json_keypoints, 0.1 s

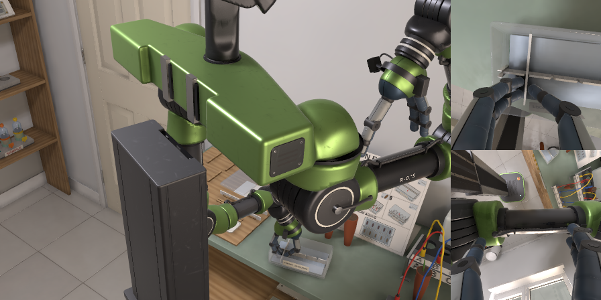R 245 -237 1645, 0 0 -100, 100 0 0, 126, tips 0 -75 146, 12 74 147, -12 74 147. L 422 246 885, -5 7 -100, 59 -81 -8, 7, tips 0 12 145, 12 -12 147, -12 -11 147. Base. Camera -432 -760 2128, 45 72 -54, 85 -53 0
{"right": {"points": [244.9, -236.7, 1764.7, 171.6, -236.7, 1644.8, 317.7, -236.7, 1644.5], "thumb": [0.0, -74.9, 145.6], "index": [11.5, 73.6, 146.7], "middle": [-11.5, 73.6, 146.7]}, "left": {"points": [427.8, 237.7, 1004.2, 429.9, 234.9, 883.5, 414.2, 256.4, 885.7], "thumb": [0.0, 12.3, 145.1], "index": [11.5, -11.7, 146.7], "middle": [-11.5, -11.4, 146.6]}, "base": [0.0, 0.0, 0.000]}

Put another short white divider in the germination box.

{"left": {"points": [428.4, 237.2, 1014.1, 430.9, 234.0, 893.3, 414.5, 256.5, 895.6], "thumb": [0.0, 13.0, 145.1], "index": [11.5, -12.4, 146.6], "middle": [-11.5, -11.4, 146.7]}, "base": [0.0, -0.1, 0.000]}
